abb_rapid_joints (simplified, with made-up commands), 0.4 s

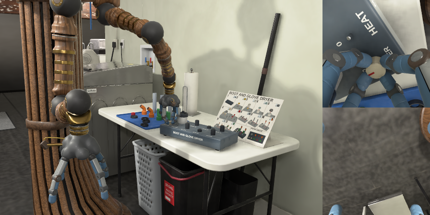R joints 5 -5 50 112 4 -109 -119, 302 -600 92, 0 0 -100, 42 91 0, 195, tips 0 -110 179, 109 0 179, 0 109 179, -109 0 179. L joints -44 79 136 118 -53 -52 -22, 456 326 91, 1 10 -99, -38 -92 -10, 24, tips 0 22 178, 23 0 177, 0 -22 178, -21 0 178. Torso joints 493. Base. Camera 719 -1440 547, -17 96 -20, 98 18 2
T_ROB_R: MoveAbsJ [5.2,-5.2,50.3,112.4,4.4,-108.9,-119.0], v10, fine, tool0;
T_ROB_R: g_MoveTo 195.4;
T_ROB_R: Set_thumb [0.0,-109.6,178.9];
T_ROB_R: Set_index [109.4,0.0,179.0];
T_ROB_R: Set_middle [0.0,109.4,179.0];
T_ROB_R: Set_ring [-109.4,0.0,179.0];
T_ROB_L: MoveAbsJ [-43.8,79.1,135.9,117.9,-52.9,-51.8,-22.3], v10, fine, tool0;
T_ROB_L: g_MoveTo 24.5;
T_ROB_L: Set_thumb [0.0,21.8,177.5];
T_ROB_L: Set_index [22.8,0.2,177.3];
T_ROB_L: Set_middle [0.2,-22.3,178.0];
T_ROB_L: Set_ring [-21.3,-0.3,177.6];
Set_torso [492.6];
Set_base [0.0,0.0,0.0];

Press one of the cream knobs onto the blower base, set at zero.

T_ROB_R: MoveAbsJ [5.1,-5.3,50.3,112.3,4.4,-108.8,-118.9], v10, fine, tool0;
T_ROB_L: MoveAbsJ [-43.7,78.8,136.0,117.6,-52.9,-51.6,-22.1], v10, fine, tool0;
T_ROB_L: g_MoveTo 19.4;
T_ROB_L: Set_thumb [0.0,22.8,177.6];
T_ROB_L: Set_index [23.8,0.1,177.3];
T_ROB_L: Set_middle [0.2,-23.4,178.0];
T_ROB_L: Set_ring [-22.3,-0.4,177.6];
Set_base [0.1,0.0,0.0];
